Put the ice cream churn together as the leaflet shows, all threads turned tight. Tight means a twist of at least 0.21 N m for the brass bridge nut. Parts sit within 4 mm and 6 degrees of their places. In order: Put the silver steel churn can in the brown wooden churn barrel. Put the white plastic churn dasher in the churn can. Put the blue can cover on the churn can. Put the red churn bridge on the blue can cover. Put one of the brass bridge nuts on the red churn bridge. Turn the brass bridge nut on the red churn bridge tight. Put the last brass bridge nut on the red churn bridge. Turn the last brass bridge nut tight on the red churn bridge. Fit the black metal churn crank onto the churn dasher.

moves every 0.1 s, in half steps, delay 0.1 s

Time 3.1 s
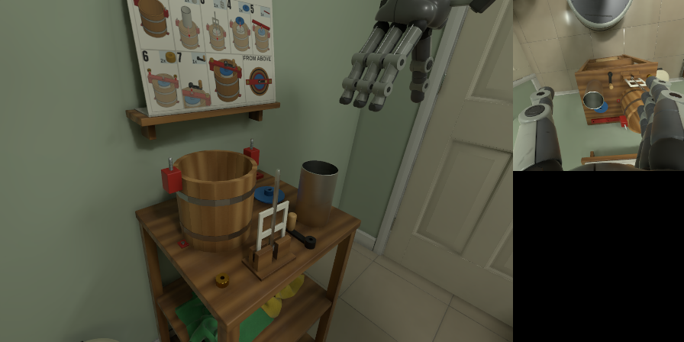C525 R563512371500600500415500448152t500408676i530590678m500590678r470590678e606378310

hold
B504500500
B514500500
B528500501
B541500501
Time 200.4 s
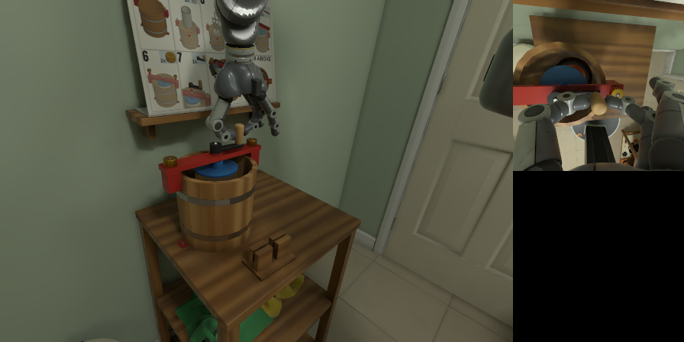C525 R491545401500598521576486564021t500475658i530596676m500520660r470596676e549400369

Rt500496500m500503499
Rt500499500
Ri500513493m500503500r500513493
Ri500520489r500519489
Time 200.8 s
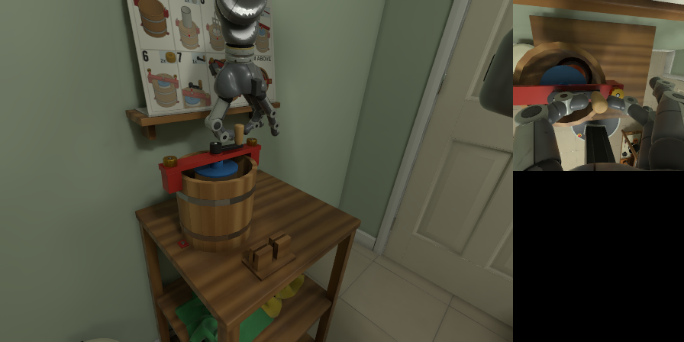C525 R491545401500598521576486564028t500472657i530596676m500523659r470596676e549400369

R500498500t500497501i500520488m500505501r500519488
R500484500i500515489r500515489
R500468500t500497500i500510492m500504500r500511492
R502454500t500491503m500511505r500507494
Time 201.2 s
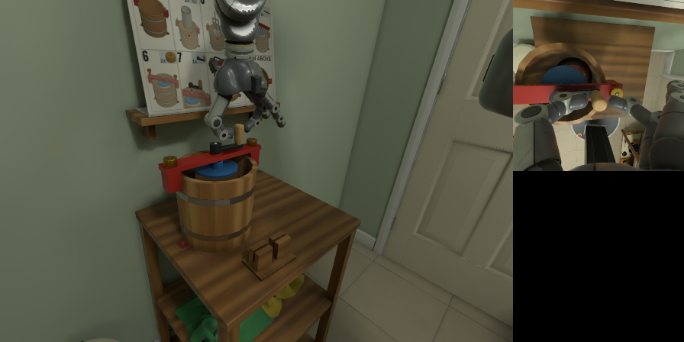C525 R491543401500598521576486564034t500470658i530619662m500528660r470619662e550399369

R502448502t500488510i500503497m500513514
R508452499t500486515i500501499r500502498
R520460496498500500500t500490512m500506508
R537468490494500501500i500501499m500505505e549476505
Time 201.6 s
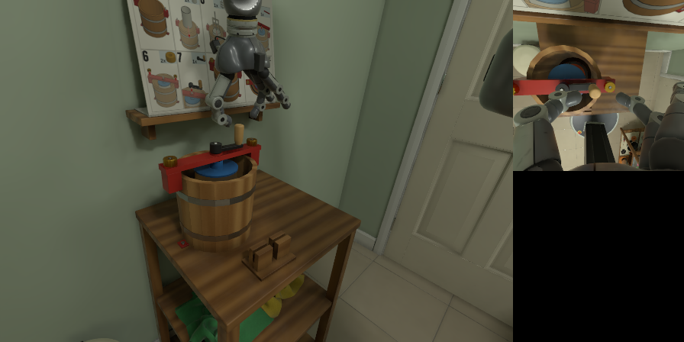C525 R492532401500598521576486564061t500457670i530624658m500541673r470624657e556393366

R559476488490500499500t500497503m500504503e559476512
R581480486486500499500t500499501
R592480479484500500500t500501499
R598482476484500500500t500502499
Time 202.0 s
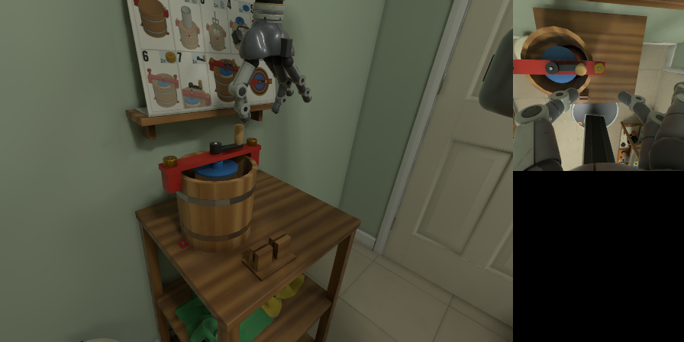C525 R509526397500599512576492565071t500452675i530624657m500546677r470625656e572385366

R596484479486500499500t500500499
R583488484486500499500e570482501
R567492485488500499500t500499500e570494513
R551494489490500499500e558500516
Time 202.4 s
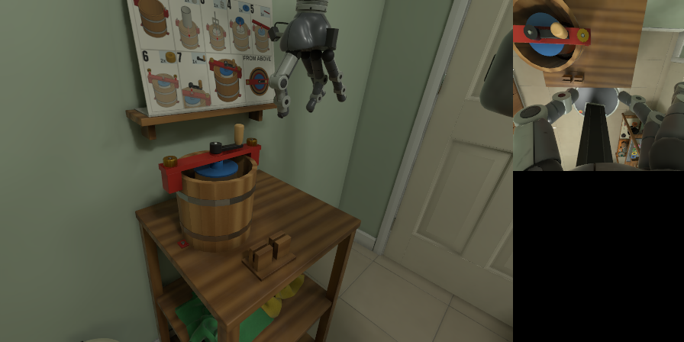C525 R526524393500600504576498565070t500452674i530624657m500546677r470625656e584380365

R535496493e543502512
R518498496496500498500
hold
hold
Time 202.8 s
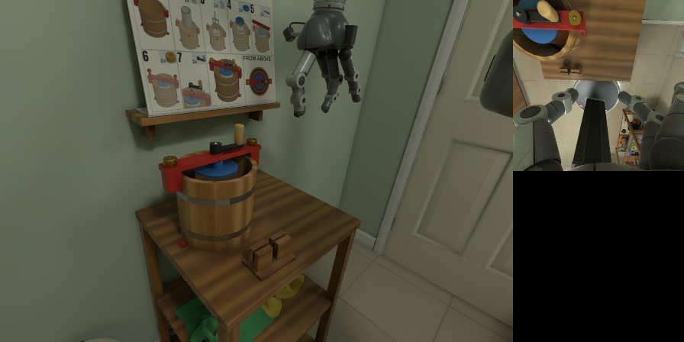C525 R532523392500600501576500565070t500452674i530624657m500546677r470625656e594380367

hold
hold
hold
hold
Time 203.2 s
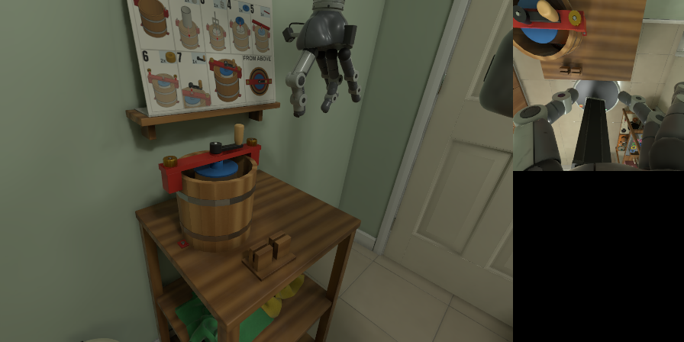C525 R532523392500600500576500565070t500452674i530624657m500546677r470625656e594381367

hold
hold
hold
hold
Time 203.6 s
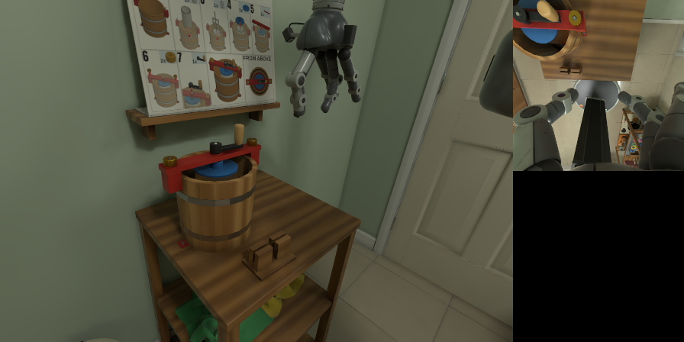C525 R532523392500600500576500565070t500452674i530624657m500546677r470625656e594381367

done
